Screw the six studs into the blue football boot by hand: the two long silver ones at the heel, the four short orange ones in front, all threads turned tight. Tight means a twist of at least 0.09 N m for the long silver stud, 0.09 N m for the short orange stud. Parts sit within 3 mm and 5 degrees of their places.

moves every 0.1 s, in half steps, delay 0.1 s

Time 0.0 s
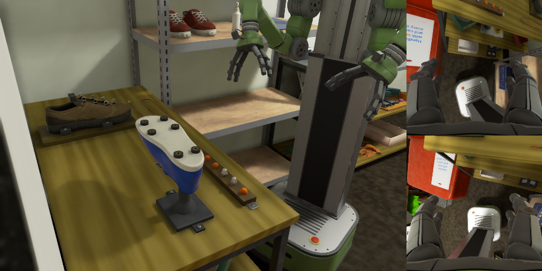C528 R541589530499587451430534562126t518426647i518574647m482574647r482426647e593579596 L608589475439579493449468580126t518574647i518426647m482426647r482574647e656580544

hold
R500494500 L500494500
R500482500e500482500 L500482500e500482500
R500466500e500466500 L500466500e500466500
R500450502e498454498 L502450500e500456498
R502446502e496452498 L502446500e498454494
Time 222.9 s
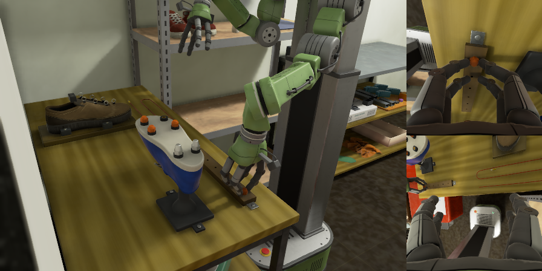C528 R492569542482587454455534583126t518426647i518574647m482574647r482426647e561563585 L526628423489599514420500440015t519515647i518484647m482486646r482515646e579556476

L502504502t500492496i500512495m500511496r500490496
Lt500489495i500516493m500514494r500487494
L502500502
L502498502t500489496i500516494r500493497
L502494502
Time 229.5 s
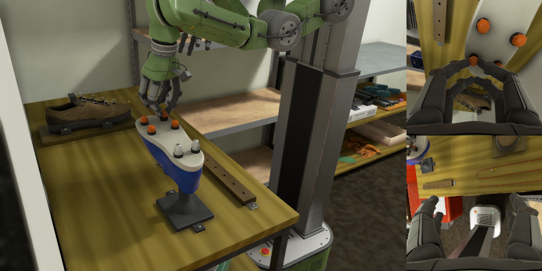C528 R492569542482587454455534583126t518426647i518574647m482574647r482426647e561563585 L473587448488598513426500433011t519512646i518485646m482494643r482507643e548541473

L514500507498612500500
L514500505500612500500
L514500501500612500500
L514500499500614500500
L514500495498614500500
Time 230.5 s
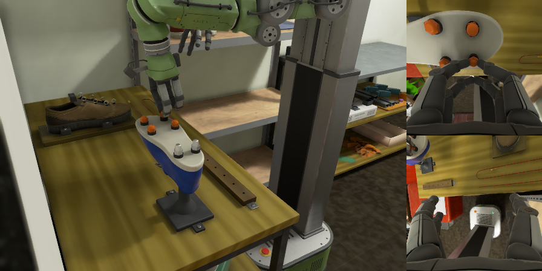C528 R492569542482587454455534583126t518426647i518574647m482574647r482426647e561562585 L480587447515599508459499591011t519512646i518485646m482494643r482507643e541523473

L500500500
Lt500495498i501511496m500502500r500498500
Lt500496499i501508498m500501500r500499500
Lt500498499i500503499
L500498500500496500500t500500499i500499500m500500499r500500499
L500496500500486500500t500501499m500499499r500501499
L500494502500470500500t500502500i500499500m500498500r500502500
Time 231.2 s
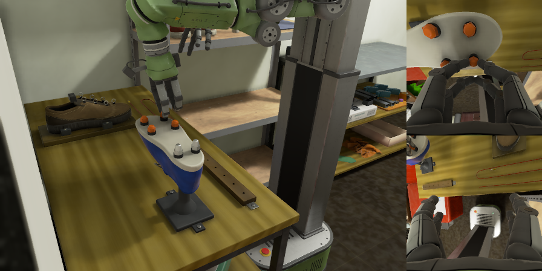C528 R492569542482587454455534583126t518426647i518574647m482574647r482426647e561562585 L480586447516598507460500591013t519513646i518483647m482493644r482507644e541522473

L498494506500436500500t500502500i500498500m500498500r500502500
L495494510500406500500t500505501i500496500m500494501r500506501
L492494508500390500500i500498500m500492502r500508502
L492496508500386502500m500492502r500508502
L490498505500384502500m500494502r500506502
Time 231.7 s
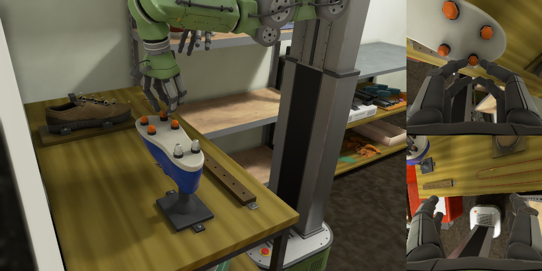C528 R492569542483587454455534583126t518426647i518574647m482574647r482426647e561562585 L477585449509598515414500551021t519518647i518480647m482488644r482513644e542527472

L488500503502386500500t500501500m500496501
L488498499502386500500r500502501
L488500497502386500500
L490500495502386502500
L492498492500386502500m500499500
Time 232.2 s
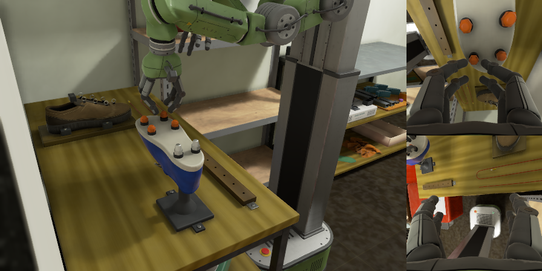C528 R492569542483587454455534583126t518426647i518574647m482574647r482426647e561562585 L474585449492598515411500454023t519519647i518480647m482481646r482519646e547537473

L495498490500386500500
L495498488502384500500
L497500488502384500500
L501500486502386500500
L505500486500386500500
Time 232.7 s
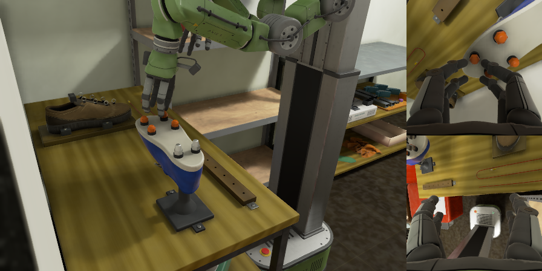C528 R492569542483587454455534583126t518426647i518574647m482574647r482426647e561562585 L471585445483598500504500400023t519519647i518480647m482481646r482519647e551545476

L507498488500386500500
L509498489500386502500
L512500491502386502500
L514500493502386500500
L516500495502386500500
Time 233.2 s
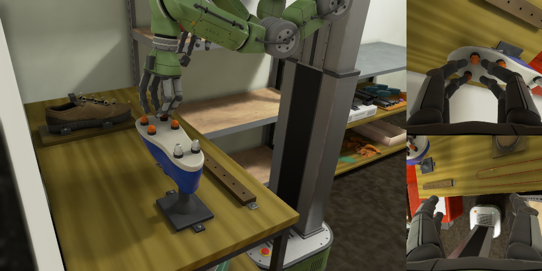C528 R492569542482587454455534583126t518426647i518574647m482574647r482426647e561562585 L473586442489598486582501442023t519519647i518480647m482480646r482519647e549546478

L516500499500386500500
L516502501500386500500
L514502505500386500500
L514504507500388500500
L512506507502404500500
